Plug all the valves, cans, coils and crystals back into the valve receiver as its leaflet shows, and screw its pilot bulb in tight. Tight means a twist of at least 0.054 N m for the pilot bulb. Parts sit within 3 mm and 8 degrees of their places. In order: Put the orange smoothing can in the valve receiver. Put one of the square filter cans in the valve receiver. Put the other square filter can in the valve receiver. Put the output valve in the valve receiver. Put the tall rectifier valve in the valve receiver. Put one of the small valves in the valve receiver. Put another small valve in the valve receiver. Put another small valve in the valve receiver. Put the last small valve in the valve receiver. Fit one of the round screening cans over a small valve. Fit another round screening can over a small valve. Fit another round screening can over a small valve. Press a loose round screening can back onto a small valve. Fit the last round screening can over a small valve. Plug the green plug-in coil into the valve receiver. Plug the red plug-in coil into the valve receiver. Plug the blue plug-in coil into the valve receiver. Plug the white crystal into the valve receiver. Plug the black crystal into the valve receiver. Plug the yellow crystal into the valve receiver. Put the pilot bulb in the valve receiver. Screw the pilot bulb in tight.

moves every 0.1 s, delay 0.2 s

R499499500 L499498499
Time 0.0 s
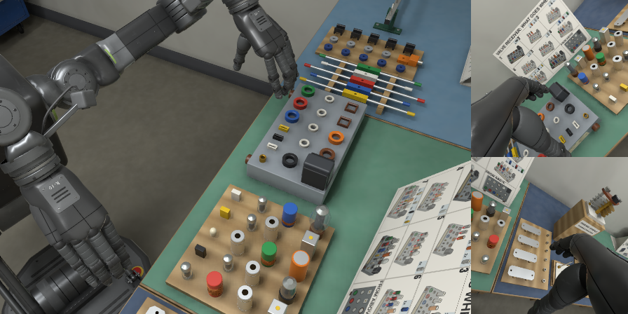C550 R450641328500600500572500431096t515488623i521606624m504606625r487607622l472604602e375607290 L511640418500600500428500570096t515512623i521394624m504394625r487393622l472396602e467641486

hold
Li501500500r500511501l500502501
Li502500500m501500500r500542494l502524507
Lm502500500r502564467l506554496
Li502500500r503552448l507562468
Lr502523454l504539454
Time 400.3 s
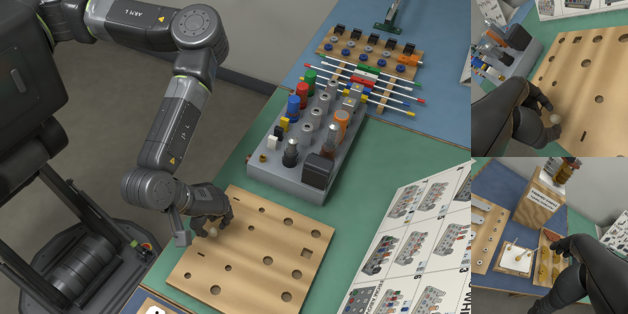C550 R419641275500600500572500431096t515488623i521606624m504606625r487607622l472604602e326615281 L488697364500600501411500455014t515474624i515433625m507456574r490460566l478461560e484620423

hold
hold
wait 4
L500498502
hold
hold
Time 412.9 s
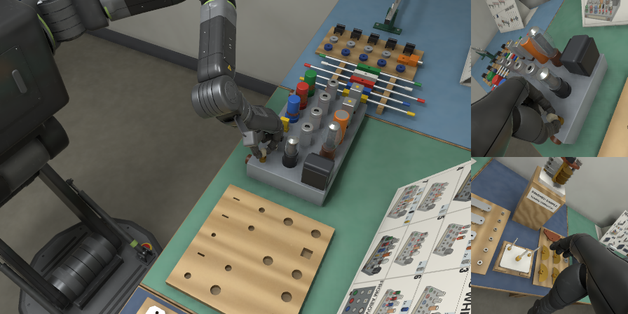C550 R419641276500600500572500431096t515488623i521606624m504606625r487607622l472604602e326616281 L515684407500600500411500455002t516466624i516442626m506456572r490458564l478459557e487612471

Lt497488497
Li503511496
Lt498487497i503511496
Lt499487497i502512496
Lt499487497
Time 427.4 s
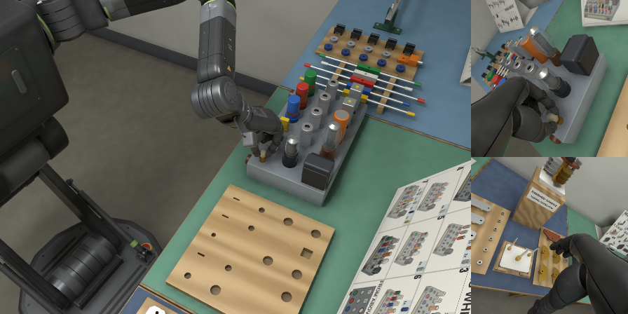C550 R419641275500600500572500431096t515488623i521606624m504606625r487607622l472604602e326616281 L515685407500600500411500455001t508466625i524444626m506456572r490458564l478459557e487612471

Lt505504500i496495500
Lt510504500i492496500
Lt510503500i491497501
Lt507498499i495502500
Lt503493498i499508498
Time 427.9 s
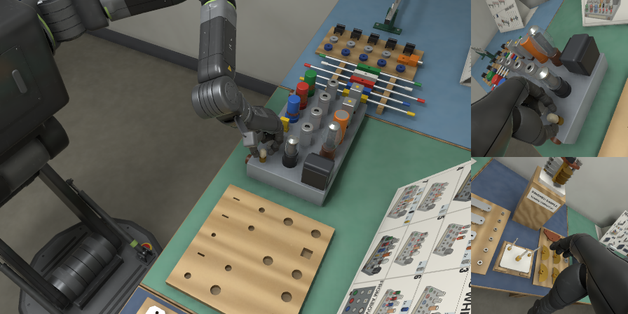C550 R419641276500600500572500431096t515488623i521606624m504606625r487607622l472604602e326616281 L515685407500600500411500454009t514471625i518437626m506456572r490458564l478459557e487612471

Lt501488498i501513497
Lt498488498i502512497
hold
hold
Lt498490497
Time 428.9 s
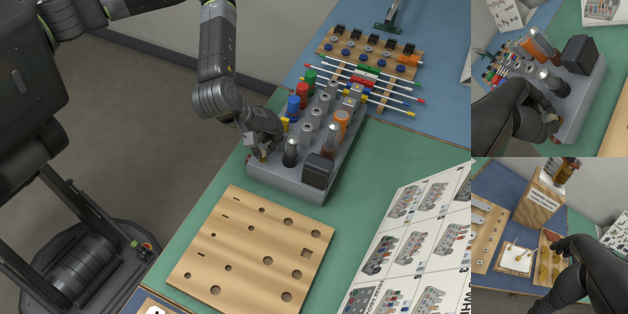C550 R419641276500600500572500431096t515488623i521606624m504606625r487607622l472604602e326616281 L515685407500600500411500455002t515466624i517442626m506456572r490458564l478459557e487612470

Lt498500500i501500500
Lt498502500i501498500
Lt497504500i501495500
Lt498503499
Lt501502500i499497500
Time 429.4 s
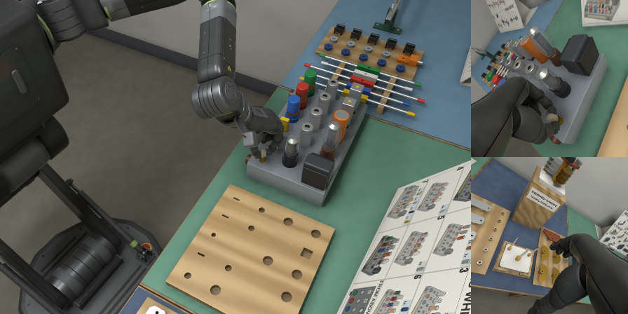C550 R419641276500600500572500431096t515488623i521606624m504606625r487607622l472604602e326616281 L515685407500600501411500454005t513469625i519440626m506456572r490458564l478459557e487612471

Lt504501500i497499500
Lt505501500i496500500
Lt503499500i497501500
Lt502495499i499506499
Lt501489498i501511498
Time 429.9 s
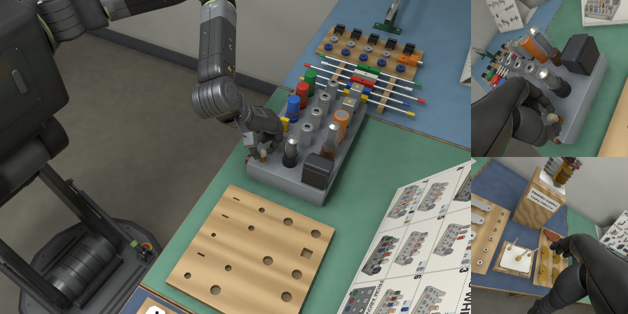C550 R419641276500600500572500431096t515488623i521606624m504606625r487607622l472604602e326616281 L515685407500600500411500455009t517471624i516437626m506456572r490458564l478459557e487612471

Lt500487497i502513497
Lt498489497
hold
hold
Lt498490497
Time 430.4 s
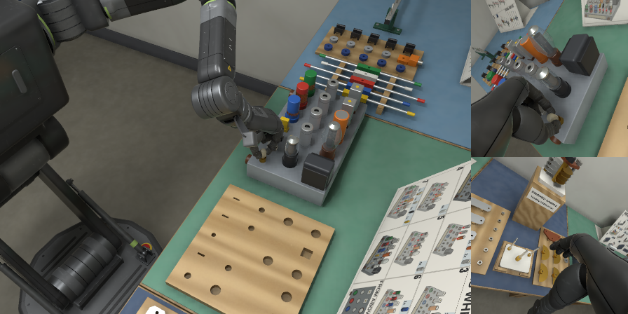C550 R419641276500600500572500431096t515488623i521606624m504606625r487607622l472604602e326616281 L515685407500600500411500455003t516467624i516442626m506456572r490458564l478459557e487612471

hold
hold
Li502510496
hold
hold
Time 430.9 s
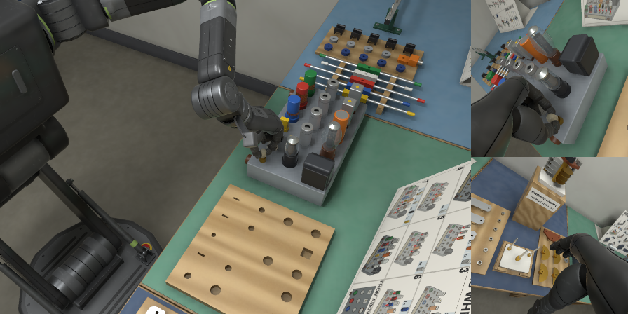C550 R419641275500600500572500431096t515488623i521606624m504606625r487607622l472604602e326616281 L515685407500600500411500455002t515467624i516442625m506456572r490458564l478459557e487612470

Lt500501500i500499500
Lt500504500i500495500
Lt500504500
Lt501503500
Li499498500
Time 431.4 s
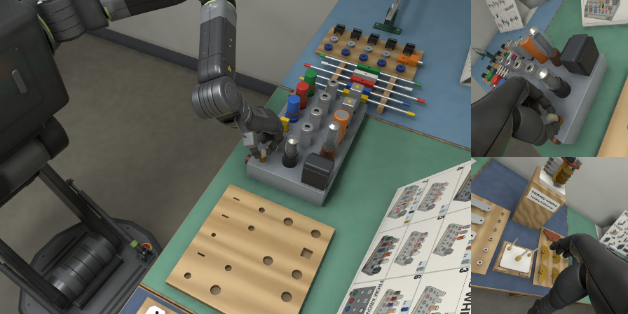C550 R419641276500600500572500431096t515488623i521606624m504606625r487607622l472604602e326616281 L515685407500600501411500454007t514470624i517439625m506456572r490458564l478459557e487612471

Lt503501500i498499500
hold
Lt501496500i499503500
Lt501491499i501509499
Lt500487498i502513498
Lt498489497i502512497
hold
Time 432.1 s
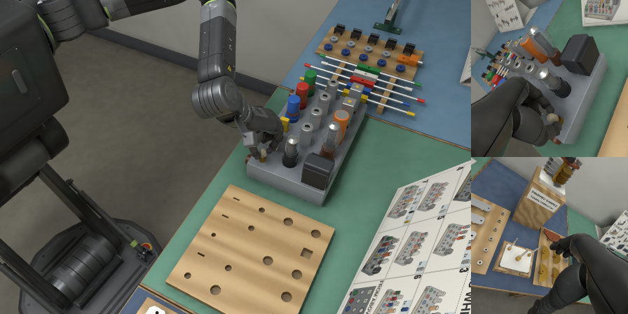C550 R419641276500600500572500431096t515488623i521606624m504606625r487607622l472604602e326616281 L515685407500600500411500455003t517467624i516441625m506456572r490458564l478459557e487612471

hold
hold
hold
hold
hold
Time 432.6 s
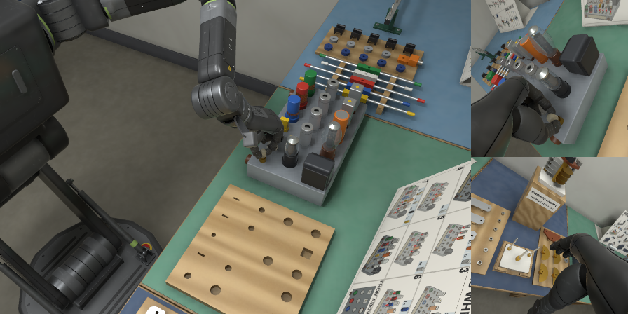C550 R419641276500600500572500431096t515488623i521606624m504606625r487607622l472604602e326616281 L515685407500600500411500455002t517467624i516442625m506456572r490458564l478459557e487612471

hold
hold
Lt501490497i501509497
Lt501496498i500504498
Lt500502500i499497500
Lt500505500i499495500
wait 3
Li500499500
hold
Lt499499500i500498500m500500502r500501501l500501501
Lr500501502l500502502
Li500501500r500501502
Lt499496500i500504500
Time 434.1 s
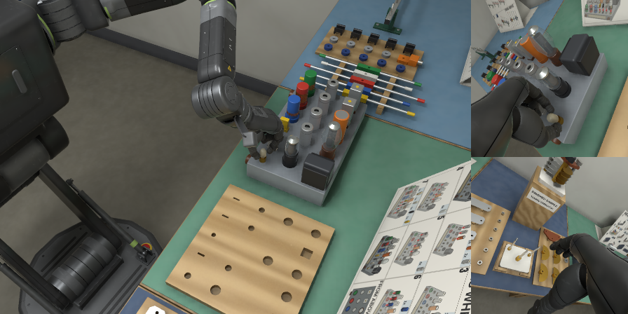C550 R419641276500600500572500431096t515488623i521606624m504606625r487607622l472604602e326616281 L515685407500600500411500455009t516471624i516437625m506456574r490459565l478461559e487612471

hold
Li500504500
Lt500501500i500504500
Lt500499500i500501500
Lt500495499i500505498m501501499r500500499l501499499
Lt500496499i500504498m501500497r500500497l501499498
Lt500495499l501500497
Lm500500497r500500497l500500497
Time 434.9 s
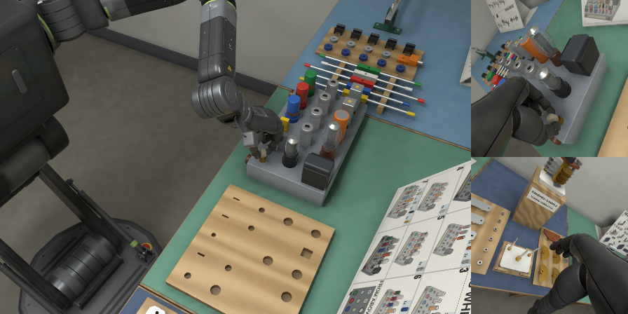C550 R419641276500600500572500431096t515488623i521606624m504606625r487607622l472604602e326616281 L515685407500600500411500455004t515468624i516442625m506456574r490460565l479461559e487612471

Li501505499m500500497r500500497
Lm500500497
Lm500500497r500499498l500499499
Lt500495499l500499499
Ll500499499
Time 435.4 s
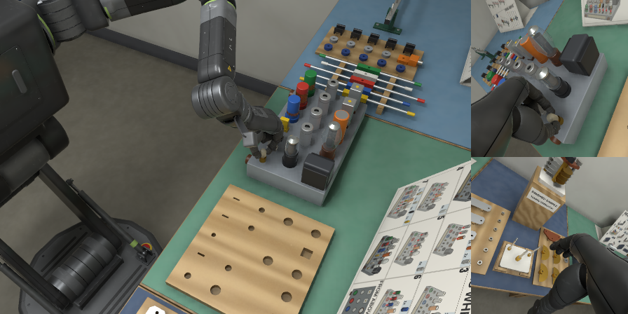C550 R419641276500600500572500431096t515488623i521606624m504606625r487607622l472604602e326616281 L515685407500600500411500455004t515467624i516442625m507456568r490459561l479460555e487612471

Lm500500499r500499499
Li501506498l500500499
Lt501494498m500500499r500499499
Lm500500499
Lr500500499
Lm500500499l500499499
Lm500500499r500500499
Lt500493498i500507498
Lm500500499r499500499
Li501507498m500500499l500500499
Lr500499499
Lm500500499r500499499
Lm500500501r500500501l500500501
Lt500503500i500497500m500500502r500501502l500500502
Lt500505500i500495500m500500503r500501503l500501503
Lm500500503r500501503
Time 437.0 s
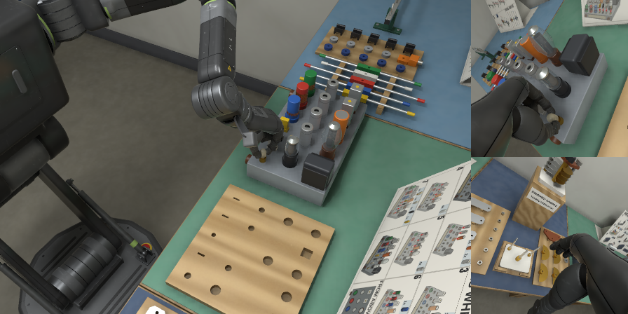C550 R419641276500600500572500431096t515488623i521606624m504606625r487607622l472604602e326616281 L515685407500600500411500455004t515468624i516442625m507456566r490458558l478459553e487612471

Lt501503500i499497500m500500503l501500502
Lr500500502
Lt501499500i499501500m500500502l501500501
Lt500495499i500505499r500500502l500500501
Lt500490498i501511498
Lt500486497i502514497m500500501l500500501
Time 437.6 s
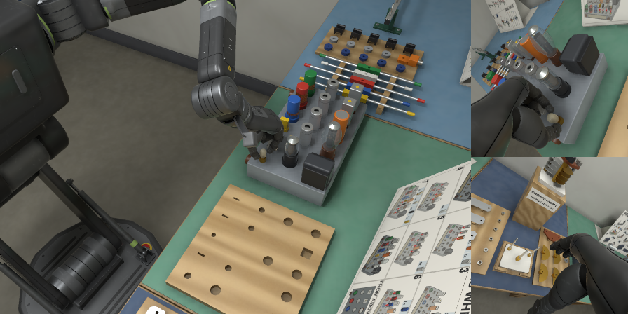C550 R419641276500600500572500431096t515488623i521606624m504606625r487607622l472604602e326616281 L515685407500600500411500455009t516471624i515438625m507456570r490459562l479459556e487612471

Lt498488498i502513497
Lm500500501
Lt498489497i503512496r500500501
Lt498488497
Lt498487497i504513496l500500501
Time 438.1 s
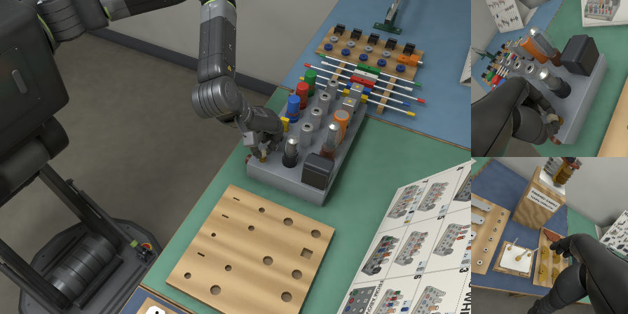C550 R419641276500600500572500431096t515488623i521606624m504606625r487607622l472604602e326616281 L515684407500600500411500455003t515467624i516442626m507456571r490459564l478459557e487612471

Lt498486497m500500501
hold
Lt500486497i501513496
Lt501486497
Lt495497499i503502499
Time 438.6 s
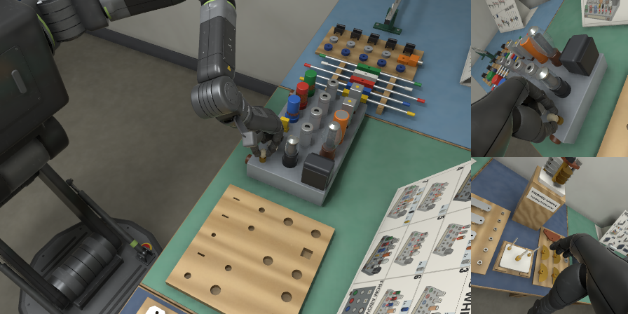C550 R419641275500600500572500431096t515488623i521606624m504606625r487607622l472604602e326616281 L515684407500600500411500455000t510465625i522445626m507456572r490459564l478459558e487612470

Lt494500499i504498499
Lt494501499i504496500
Lt498503500i501495501
Lt505506500i496494500
Lt511507500i490494500
